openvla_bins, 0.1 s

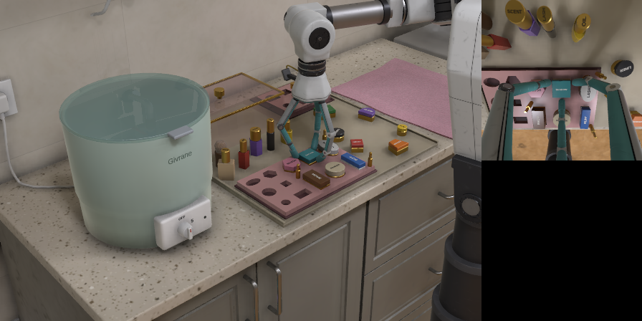R 159 -17 1656, 3 86 51, 99 -11 11, 49, tips 0 -32 199, 28 15 198, -24 14 198. Base. Camera 879, -4 -86 -51

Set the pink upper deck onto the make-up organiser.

127 115 127 128 128 128 75 128 128 128 128 129 129 127 128 128 128 128 128
